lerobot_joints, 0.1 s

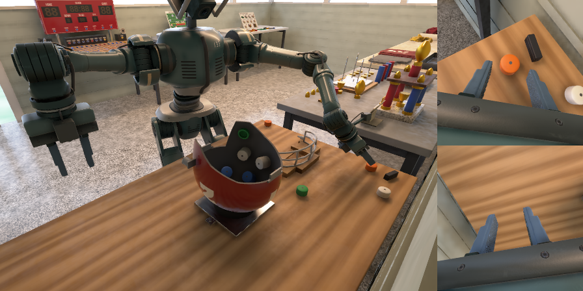R joints 110 61 -101 67 -84 100 -4, 504 -479 256, -1 -1 -100, -17 98 0, 41. L joints 85 39 -111 72 -133 75 110, 616 410 60, 35 61 -71, 87 -49 2, 54. Torso joints 321. Base. Camera 1020 -420 556, -75 41 -51, 48 88 0
{"right_j1.pos": 110.4, "right_j2.pos": 60.8, "right_j3.pos": -101.3, "right_j4.pos": 67.4, "right_j5.pos": -83.7, "right_j6.pos": 100.3, "right_j7.pos": -3.8, "right_grip.pos": 37, "left_j1.pos": 85.4, "left_j2.pos": 39.5, "left_j3.pos": -111.3, "left_j4.pos": 71.8, "left_j5.pos": -132.7, "left_j6.pos": 74.5, "left_j7.pos": 110.1, "left_grip.pos": 49, "t1.pos": 320.8, "forward.pos": 0.0, "left.pos": 0.0, "turn_left.pos": 0.0}

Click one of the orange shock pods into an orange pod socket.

{"right_j1.pos": 110.3, "right_j2.pos": 60.7, "right_j3.pos": -101.3, "right_j4.pos": 67.4, "right_j5.pos": -83.7, "right_j6.pos": 100.2, "right_j7.pos": -3.8, "right_grip.pos": 37, "left_j1.pos": 84.6, "left_j2.pos": 39.1, "left_j3.pos": -111.3, "left_j4.pos": 70.0, "left_j5.pos": -132.8, "left_j6.pos": 73.2, "left_j7.pos": 109.5, "left_grip.pos": 49, "t1.pos": 320.7, "forward.pos": 0.0, "left.pos": 0.1, "turn_left.pos": 0.0}
